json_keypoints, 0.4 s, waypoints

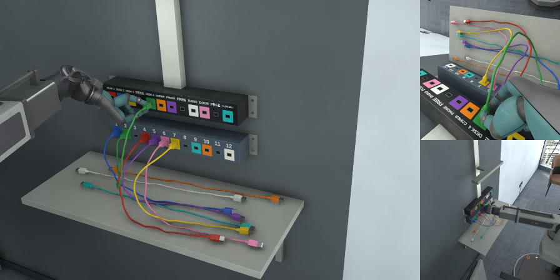R 781 26 269, 89 -44 -5, -15 -20 -97, 0, tips 20 42 119, 16 64 122, 7 32 70, -8 29 64, -17 31 56. Base. Camera -254 -810 820, 76 45 -46, 49 -87 -5
{"arm": {"points": [674.1, 79.1, 274.8, 783.0, 27.9, 278.8, 780.0, 23.9, 259.4], "thumb": [20.2, 41.7, 119.5], "index": [15.5, 63.7, 122.4], "middle": [6.9, 32.5, 70.1], "ring": [-7.8, 28.5, 64.2], "little": [-16.7, 31.3, 56.0]}, "base": [0.0, 0.0, 0.000]}

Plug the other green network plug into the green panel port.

{"arm": {"points": [679.1, 78.0, 269.3, 787.9, 27.6, 279.9, 786.3, 24.0, 260.2], "thumb": [20.3, 65.7, 105.5], "index": [20.5, 34.7, 111.4], "middle": [6.9, 32.4, 69.8], "ring": [-8.1, 28.6, 63.4], "little": [-16.1, 31.5, 56.9]}, "base": [0.1, 0.0, 0.000]}
